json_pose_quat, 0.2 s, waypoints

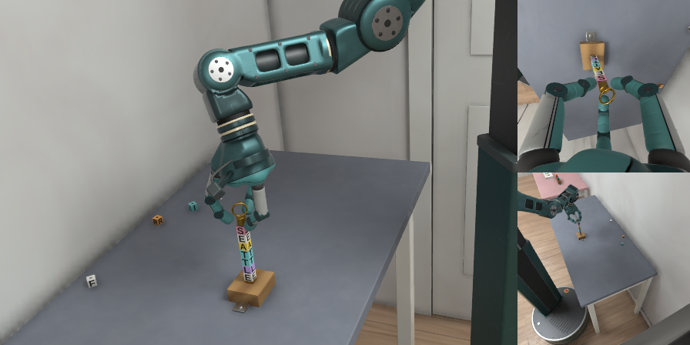R -17 498 160, 23 12 -96, 86 44 26, 27, tips 0 -22 153, 19 11 153, -19 11 153. Camera -872 530 644, 90 -7 -43, -14 -98 -12
{"arm": {"position": [-0.017, 0.498, 0.160], "rotation": [0.069, 0.517, 0.846, 0.114], "gripper": 0.027, "thumb": [0.000, -0.022, 0.153], "index": [0.019, 0.011, 0.153], "middle": [-0.019, 0.011, 0.153]}}

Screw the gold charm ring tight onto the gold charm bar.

{"arm": {"position": [-0.017, 0.499, 0.160], "rotation": [0.039, 0.297, 0.946, 0.127]}}
